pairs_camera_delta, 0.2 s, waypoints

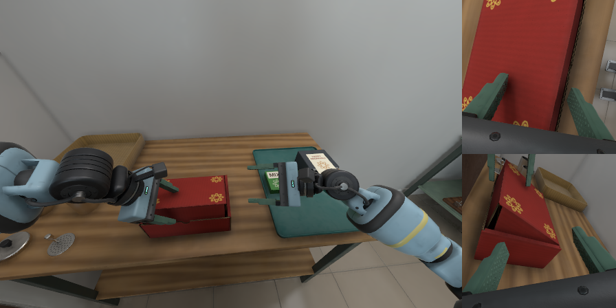R 61 85 441, -95 7 30, -1 -98 17, 81. L -162 138 420, 39 49 78, 10 81 -57, 76. Base. Camera 499, 0 -76 -65

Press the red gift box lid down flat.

R: position x=+21 y=-1 z=+2 rotation rx=-5.2 ry=-1.7 rz=+7.0 grip=-1 | L: position x=+1 y=+11 z=-2 rotation rx=-6.7 ry=+0.4 rz=-0.4 grip=+8 | base forward=+0 left=+0 turn_left=+0.0
